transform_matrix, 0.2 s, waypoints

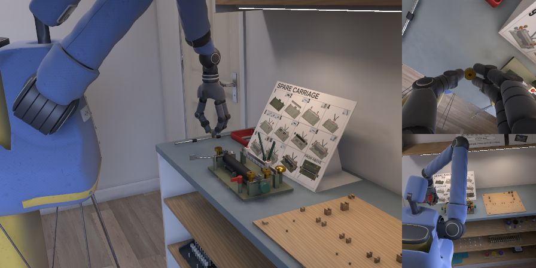R 588 108 118, 0 1 -100, 73 -68 -1, 15, tips 0 -20 176, 15 17 178, -15 17 178. Base. Camera 323 -1454 597, 13 94 -30, 99 -15 -5
matrix: 0.683 0.730 -0.001 0.588 0.730 -0.683 0.012 0.108 0.009 -0.009 -1.000 0.118; gripper: 0.015; thumb: 0.000 -0.020 0.176; index: 0.015 0.017 0.178; middle: -0.015 0.017 0.178
base: 0.000 0.000 0.000

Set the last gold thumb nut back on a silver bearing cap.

matrix: 0.471 0.882 0.004 0.606 0.882 -0.471 0.011 0.054 0.011 -0.002 -1.000 0.117; gripper: 0.000; thumb: 0.000 -0.017 0.175; index: 0.015 0.015 0.177; middle: -0.015 0.014 0.178
